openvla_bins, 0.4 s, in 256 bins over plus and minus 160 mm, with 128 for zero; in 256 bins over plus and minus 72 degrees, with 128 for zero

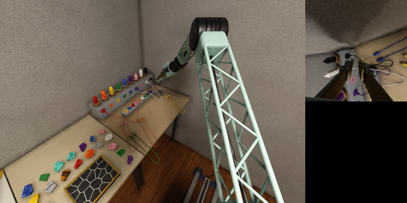R 60 -231 1250, -48 25 84, 32 94 -9, 22. Base. Head -2 40. Camera 774, 0 -77 -64

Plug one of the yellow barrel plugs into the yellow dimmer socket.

142 139 118 111 137 184 32 128 128 128 128 128
